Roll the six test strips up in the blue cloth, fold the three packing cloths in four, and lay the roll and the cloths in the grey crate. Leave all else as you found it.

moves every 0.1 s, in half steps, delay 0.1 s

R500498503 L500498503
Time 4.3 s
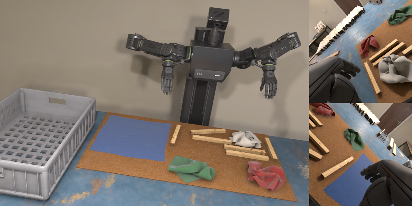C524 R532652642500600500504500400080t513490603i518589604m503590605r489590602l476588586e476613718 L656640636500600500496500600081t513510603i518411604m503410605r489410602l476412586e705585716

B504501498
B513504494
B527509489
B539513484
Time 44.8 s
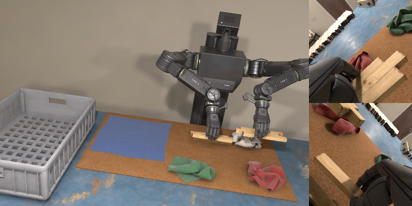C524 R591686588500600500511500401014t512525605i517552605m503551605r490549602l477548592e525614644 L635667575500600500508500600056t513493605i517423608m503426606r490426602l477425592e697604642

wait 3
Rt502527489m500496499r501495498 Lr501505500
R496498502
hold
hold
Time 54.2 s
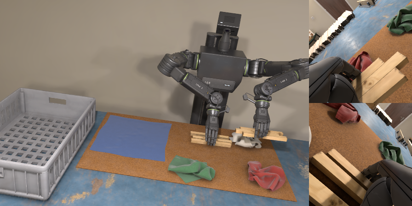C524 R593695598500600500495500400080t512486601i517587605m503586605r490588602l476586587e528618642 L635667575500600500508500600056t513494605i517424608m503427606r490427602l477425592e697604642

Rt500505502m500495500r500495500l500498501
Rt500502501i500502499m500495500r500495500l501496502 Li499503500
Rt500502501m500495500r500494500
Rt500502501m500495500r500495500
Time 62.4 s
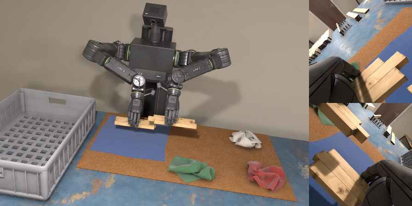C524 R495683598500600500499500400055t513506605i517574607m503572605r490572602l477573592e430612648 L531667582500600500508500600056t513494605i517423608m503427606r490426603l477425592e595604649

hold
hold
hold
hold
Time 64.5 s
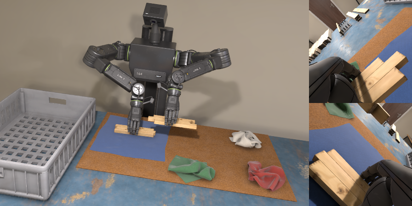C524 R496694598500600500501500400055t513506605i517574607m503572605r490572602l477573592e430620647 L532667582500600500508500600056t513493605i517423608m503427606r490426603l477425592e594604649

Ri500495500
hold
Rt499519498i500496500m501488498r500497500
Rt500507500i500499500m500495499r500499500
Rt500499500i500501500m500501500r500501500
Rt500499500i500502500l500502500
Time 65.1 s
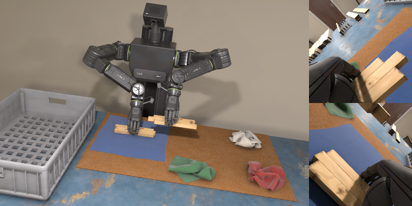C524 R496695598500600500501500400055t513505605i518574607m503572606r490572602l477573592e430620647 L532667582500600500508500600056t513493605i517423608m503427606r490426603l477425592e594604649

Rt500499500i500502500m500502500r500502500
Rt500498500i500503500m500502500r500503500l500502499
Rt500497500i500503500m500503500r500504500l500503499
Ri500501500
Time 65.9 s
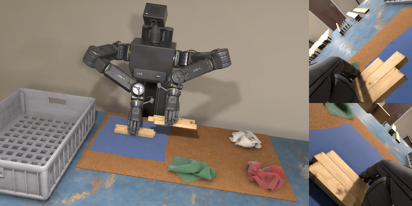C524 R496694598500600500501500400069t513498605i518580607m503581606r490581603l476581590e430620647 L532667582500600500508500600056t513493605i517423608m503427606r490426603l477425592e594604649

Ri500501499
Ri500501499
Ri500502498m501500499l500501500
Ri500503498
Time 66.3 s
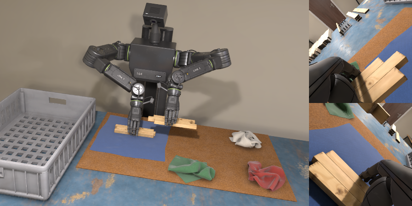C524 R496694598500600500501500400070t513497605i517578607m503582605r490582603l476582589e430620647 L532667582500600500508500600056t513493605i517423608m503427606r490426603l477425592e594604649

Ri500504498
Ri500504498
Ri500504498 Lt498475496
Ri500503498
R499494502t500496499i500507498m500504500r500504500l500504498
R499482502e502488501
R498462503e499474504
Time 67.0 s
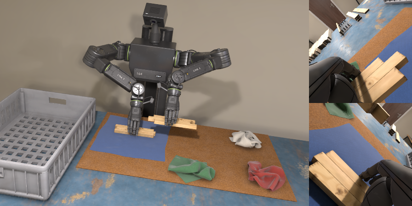C524 R496694598500600500501500400073t513496604i517580607m504584605r490584603l477583588e430620647 L532667582500600500508500600056t512493605i517423608m503426606r490426603l477425592e594604649

R497440505t500498500e493458510
R484428516
R460432533500502500500 Lt499476496
R435448550500504500500
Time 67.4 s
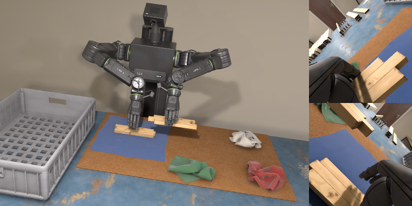C524 R495685599500600500501500400078t513493604i517582606m504586605r490586603l477585587e428613648 L532667582500600500508500600056t512493605i517423608m503426606r490426603l477425592e594604649

R417468561500506500500
R410482569500506500500
R408490572502506501500e414490556
R408492572502506501500e414494562
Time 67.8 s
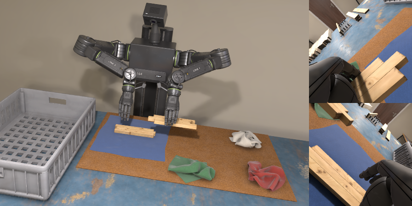C524 R481679609501600499498499400078t513493604i517582606m504586605r490586603l477585587e415609655 L532667582500600500508500600056t512493605i517423608m503426606r490426603l477425592e594604649

R408494572502506501500e414496569
R409498573e415506575 L495498504
R414502569502504501500e421512577 L485502507
R422504565502504501500e428518577 L471504514
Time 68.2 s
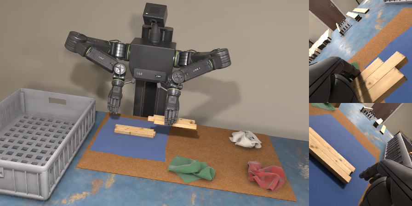C524 R466678621501600499495499400078t513493604i517582606m504586605r490586603l477585587e400608667 L532667582500600500508500600056t512493605i517423608m503426606r490426603l477425592e594604649

R430504558502504501500e437520575 L455510519
R440504550502504501500e450518567 L442512523
R451504541 L433514526t500476496
R462504532 L429514528t500476496
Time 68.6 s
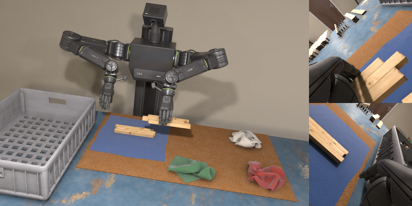C524 R454679631500600499493499400078t513493604i517582606m504586605r490586603l477585587e389611681 L524669585500600500508500600056t512493605i517423608m503426606r490426603l477425592e590604647

R473502525500502500500 L428516530t500476497
R483500517 L429516528m501513498
L429516528e441500480
L430516529
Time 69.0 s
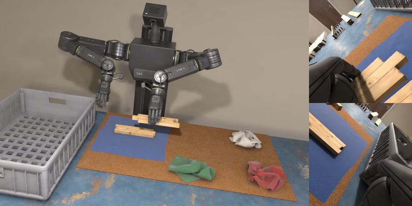C524 R449679635500600499492499400078t513493604i517582606m504586605r490586603l477585587e384614688 L511672589500600500508500600056t513493605i517423608m503426606r490426603l477425592e581604643

L430518529
L432522533
L434526534
L441528534
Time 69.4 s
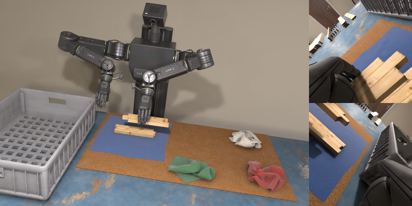C524 R449679635500600500492500400078t513493604i517582606m504586605r490586603l477585587e384614689 L499675594500600500508500600056t513493605i517423608m503426606r490426603l477425592e571605640

L448532532e448514490
L460534526
L475534519
L487532511
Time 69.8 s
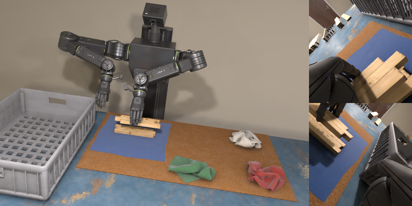C524 R449679635500600500492500400078t513493604i517582606m504586605r490586603l477585587e384614689 L490681599500600500508500600056t513493605i517423608m503426606r490426603l477425592e562607638

L498526506
L500518503
hold
L502502501
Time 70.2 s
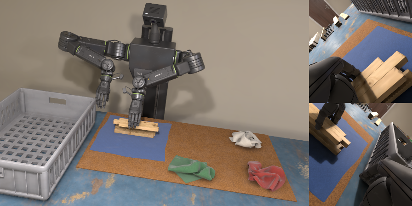C524 R449679635500600500492500400078t513493604i517582606m504586605r490586603l477585587e384614689 L489686600500600500508499600056t513493605i517423608m503426606r490426603l477425592e560610637

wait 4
R503498502 L503498502
L506498502
hold
hold
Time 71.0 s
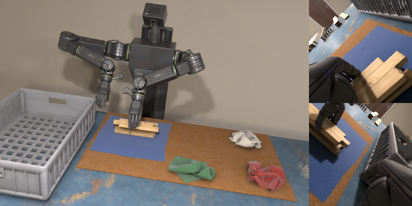C524 R449679635500600500492500400078t513493604i517582606m504586605r490586603l477585587e384614689 L489686600500600500508500600056t513493605i517423608m503426606r490426603l477425592e560611637

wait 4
L502506501
L500512500
L500518500500502500500
L502516501
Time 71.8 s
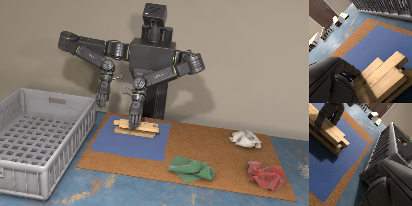C524 R449679635500600500492500400078t513493604i517582606m504586605r490586603l477585587e384614689 L490687600500600500508500600056t513493605i517423608m503426606r490426603l477425592e560612637

L503510500e502516497
Le504512498
hold
hold
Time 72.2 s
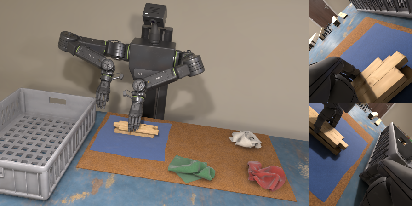C524 R449679635500600500492500400078t513493604i517582606m504586605r490586603l477585587e384614689 L490690599500600501509499600056t513493605i517423608m503426606r490426603l477425592e560614636

hold
Lt499484498i500501500m501508499r500503500
Lt500496500m500502500r500501500
Lt500501500i500499500m500499500r500499500l500499500
Lt500501500i500498500m500498500r500498500l501500500
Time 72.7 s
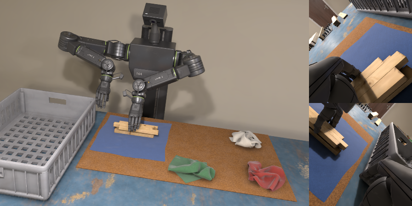C524 R449679635500600500492500400078t513493604i517582606m504586605r490586603l477585587e384614689 L490690599500600501509499600057t513494605i517423608m503426606r489426603l477425592e560614636

Lt500501500i500497499m500498500r500497500l500498500
Lt500502500i500496499m500497500r500497500l500497499
Lt500509500i500489496m500491500r500491500l499492497
Lt500510500i500485495m500491500r500491500l500493497
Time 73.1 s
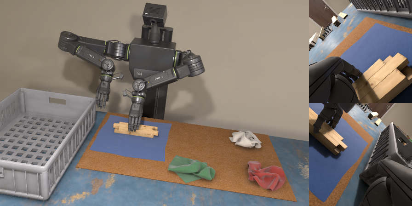C524 R449679635500600500492500400078t513493604i517582606m504586605r490586603l477585587e384614689 L490689599500600501509499600061t513497605i517423607m503424606r489423603l477423591e560614636

Li501486494m500493499l500493497
Li501491496
Lt500501500i501496498
Li500499499
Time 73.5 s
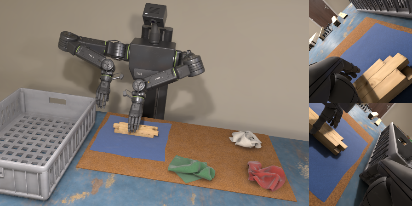C524 R449679635500600500492500400078t513493604i517582606m504586605r490586603l477585587e384614689 L490689599500600501509499600081t513507604i518411604m503414605r489414603l477415588e560614636

Li501500500
Li501500500
Li500501500
Li500501500
Rt500505500i501502499m500495500r500497500l500497502 L502496504
Rt500511500i501496499m500490500r500492500l500492504 L502484504
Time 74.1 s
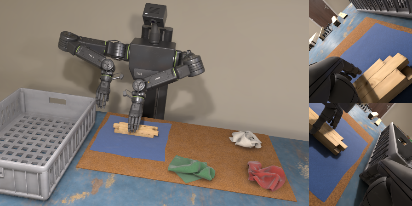C524 R449679635500600500492500400078t513493604i517582606m504586605r490586603l477585588e384614689 L490689599500600501509499600079t512507604i518417606m503414605r489414603l477415588e560614636

Rt500513500i500494499m500487500r500489500l500490504 L502468504i500497499
Rt500512500m500487500r500489500l500491503 L503446502
Rt500513500i500493499m500488500r500489500l500489501 L511436508
Rt500507500i500490500m500489500r500489500l500489500 L533436523
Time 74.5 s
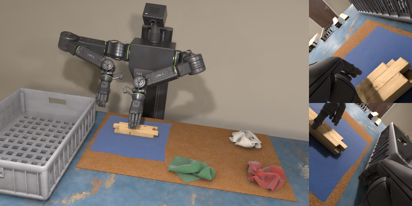C524 R449679635500600500492500400052t513508604i517575606m504571605r490573603l476573592e384614689 L490684600500600500509500600078t512507604i518417606m503414605r489414603l477415588e561612637

Rt500505500i500489500m500495500r500493500l500497500 L556452542e558460519
Rt500503500i500495500m500496500r500495500l500497500 L577474557
Rt500503500i500495500r500497499 L587492564
Rt500501500i500498500m500499500 L590502566500498500500
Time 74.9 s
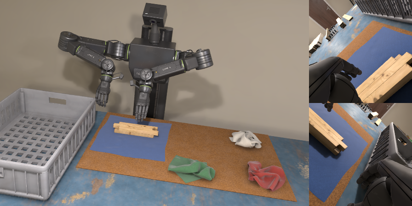C524 R449679635500600500492500400036t513515605i517565606m504562605r490564603l476565592e384614689 L499676606500600500509500600079t512507604i518417606m503414605r489414603l477415588e570605640

R507500500t501509499i500494499m500498500 L587508567
R524506497t500501500i500499500m499500500 L581512565e574498528
R545514495 L575518560e565502526
R570522491i500501500m500501500 L561528553
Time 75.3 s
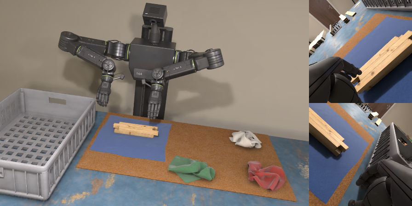C524 R451680635500600500492500400029t513519604i517561605m503561605r490562602l476564592e384614687 L513677617500600499508501600079t512507604i518417606m503414605r489414603l477415588e584604644

R585528487 L546534545
R587528488e578496401 L532538535
R576524490e572500419 L522534528
R558518494 L514526522
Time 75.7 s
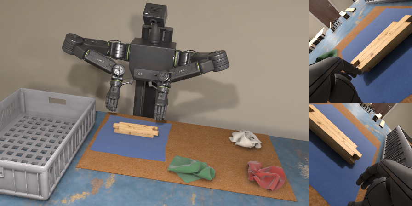C524 R465684632500600500492500400032t513517605i517561605m504562605r490562602l477564592e395613671 L521683624500600500508500600079t512507604i518417606m503414605r489414603l477415588e592607646

R538512498 L510518517
R522506501
hold
L500500503
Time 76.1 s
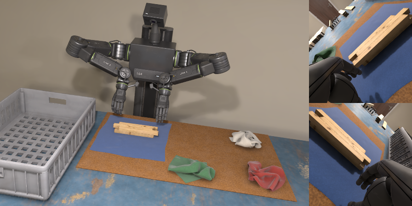C524 R471687632500600500492500400032t513517605i517561605m504562605r490562602l477564592e403613663 L523686627500600500508500600079t512507604i518417606m503414605r489414603l477415588e593609646

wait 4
R497498500 L499500502
hold
hold
R499500502
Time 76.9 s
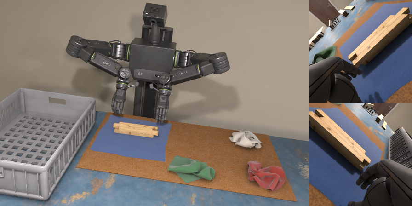C524 R471686631500600500492500400032t513517605i517561605m504562605r490562602l477564592e403613663 L523686627500600500508500600079t512507604i518417606m503414605r489414603l477415588e593609646

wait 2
R500500503 L499500502t500499500i500496499m500502500l500501501
R500502503 L499502502t500493500i500502499m500507500r500505499l500506503
R500506503 L499506502t500488500i500508499m500512500r500511499l500510504
R499508502 L500508500t500489500i500510499m500512500r500511500l500509503
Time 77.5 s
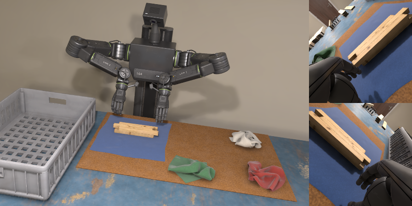C524 R471687631500600500492500400032t513517605i517561605m504562605r490562602l477564592e403613663 L522687627500600500508500600075t513504605i518416606m503417605r489416602l477417588e593609646

R500510500 L500512500t500489499i500510499m500512500r500512500l500510502
R500512500 L500514500t500488500i500512500m500512500r500512500l500512500
R502514501 L502516501t500497500i500502500m500501500r500507500l500505500
R500516503 L502516501t501489499i500506500m500502500r500505500l500503500
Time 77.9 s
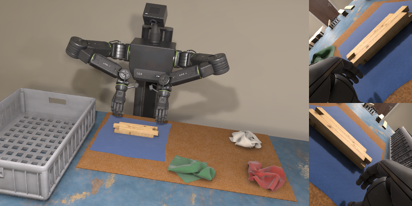C524 R471689631500600500492500400032t513517605i517561605m504562605r490562602l477564592e403615663 L522689626500600500508500600046t513490604i518431605m503432605r489431602l477431592e592611645

R500516503 L500514500t500498500i500504500m500504500r500503500l500502500
R499516502 L500514500t500497500i500505500m500505500r500503500
R500514500 L500514500i500501500m500501500r500502500e493504495
R500512500 L500514500t500488498i500506499m500502499
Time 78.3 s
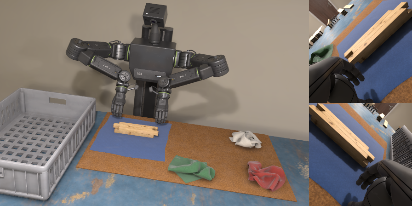C524 R471692631500600500492500400032t513517605i517561605m504562605r490562602l477564592e403617662 L522691626500600500508500600035t513484604i518436605m503436605r489437602l477436592e592613645

R500512503 L500512500t500499500i500502500m500502500
R500510503 L502510501t500493499i500504500m500503500
R500510503 L502508501t500505501i500499501m500501501
R502508501500500500500 L500508500
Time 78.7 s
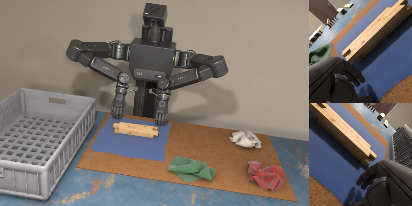C524 R471694631500600500492500400032t513517605i517561605m504562605r490562602l477564592e404618661 L522694626500600500508500600027t513479604i518440605m503438605r489438602l477436592e591614644

R502506501 L499506502
R502506501 L499506502
hold
R499504502 L502504501
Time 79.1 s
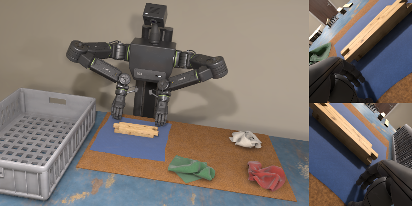C524 R471695631500600500492500400032t513517605i517561605m504562605r490562602l476564592e404619661 L522695626500600500508500600031t513482605i518439606m503439606r489438602l477436592e591615644

Re504494498
hold
hold
Li500499500m500499500
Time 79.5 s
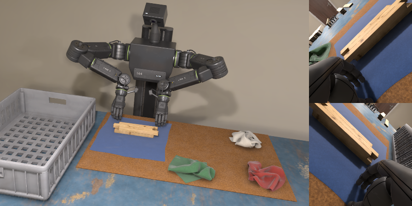C524 R471695631500600500492500400032t513517604i517561605m504562605r490562602l476564592e404619661 L522695626500600500508500600031t513483605i518439606m503439605r489438602l477436592e591615644

Rt499500500
Rt500503500i500498500m500498500r500498500l500498500 Lt500497500i500504500m500503500r500503500l500503500
R500502500t500505500i500496500m500496500r500496500l500496500 L500502500t500495500i500506500m500505500r500505500l500505500
R500502497 L500502497m500505500r500505500l500505500
R499502494t500506500i500495500m500496500r500496500l500495500 L500502497t500495500i500507500m500505500r500505500l500505500
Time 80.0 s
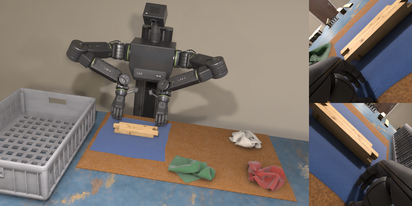C524 R471695631500600500492500400029t513518605i517560605m504559605r490560602l476561592e404618661 L522695625500600500508500600026t513480605i518441606m503442605r490441602l477440592e591615644

R499502494i500495500m500496500r500496500l500495500 L500502497t500495500i500508499m500505500r500505500l500505500
R499502494t500506499i500495500m500496500r500496500l501494500 L501502496i500508499m500505500r500505500l500505500
R499502494t500507499i500495500m500496500r500496500l501494500 L499502494t500496500i500508499m500506500r500505500l500505500
R499502494t500506500i500495500m500496500r500496500l500494500 L499502494t500494500i500507500m500506500r500505500l500505500
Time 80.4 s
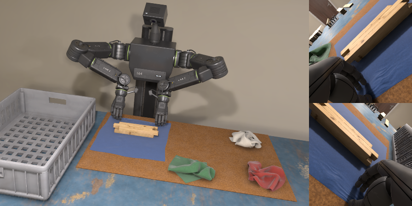C524 R471695630500600500492500400020t513522605i517555605m504555605r490555602l477555592e404618661 L522695624500600500508500600017t513477605i518447606m503448605r490447602l477446592e591615644

R498502496t500504500i500495500m500496500r500496500l500494500 L499502494i500505500m500506500r500505500l500505500
R498502496t500504500i500494500m500496500r500496500l500494500 L501502496t500493500i500506500m500506500r500505500l500506500
R499502494t500506499i500493499m500495500r500496500l500494500 L502502494t500492499i500507499m500506499r500505500l500506500
R499504494i500493499m500495500r500496500l500494500 L500504493t500496499i500506499m500506500r500505500l501506500
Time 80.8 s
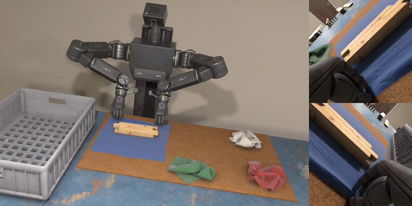C524 R471695629500600500492500400012t513526605i518551606m504550605r490550602l477547592e404618661 L522695624500600500508500600005t513473606i518454606m503455606r489453602l476453592e591615644

R499504494t499505500i500492499m500495500r500496500l500494500 Li500506499m500505500r500505500l501506500
Rt499504500m500495500r500496500 L500502497i500504499m500504500r500506500
Rt500504500i500494499m500495500r500496500l501497499 Lt501482494i499506497m500503498l500503500
Rt500506500i500494499m500495500r500496500 L500502500t504467485i498513493m501507495
